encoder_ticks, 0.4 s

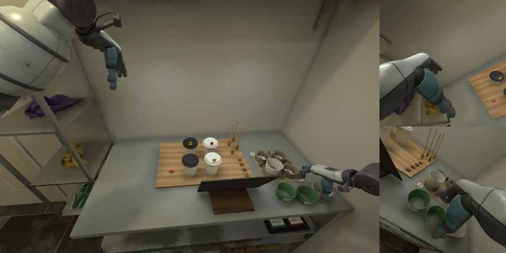R joints 81 97 -105 106 66 -22 23, 473 -632 102, 0 0 -100, 100 2 0, 103, tips 21 -4 154, 34 120 155, 9 120 155. L joints 89 39 -47 100 56 -103 43, 742 196 563, 0 0 -100, -100 0 0, 119, tips 22 14 152, 30 -130 154, 6 -130 154. Torso joints 555. Base. Camera 134 -10 751, 81 -10 -58, -12 -99 0
2970,3153,858,3255,2795,1802,2312,103,21,-4,154,34,120,155,9,120,155,3066,2491,1516,3184,2684,879,2536,119,22,14,152,30,-130,154,6,-130,154,555,0,0,2048

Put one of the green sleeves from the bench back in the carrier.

2960,3144,843,3247,2759,1820,2352,103,21,-4,154,34,120,155,9,120,155,3063,2492,1516,3185,2683,879,2536,119,22,14,152,30,-130,154,6,-130,154,555,0,0,2048
